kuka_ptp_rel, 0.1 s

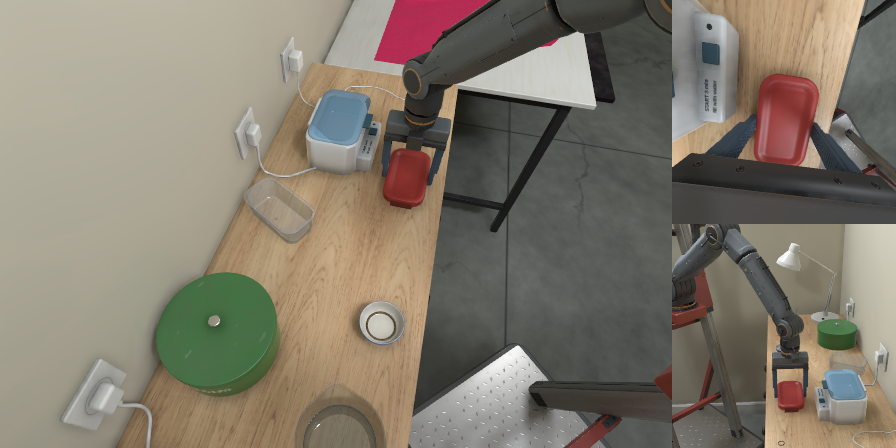R joints -3 48 91 0 42 48, 686 36 24, 0 -1 -100, -70 -71 0, 97. Torso joints 651. Camera 223 503 728, 49 -29 -82, -50 -86 0

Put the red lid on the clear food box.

PTP_REL {A1 0.01, A2 -1.05, A3 0.14, A4 0.01, A5 0.88, A6 -0.02}
GRIP(92.1)
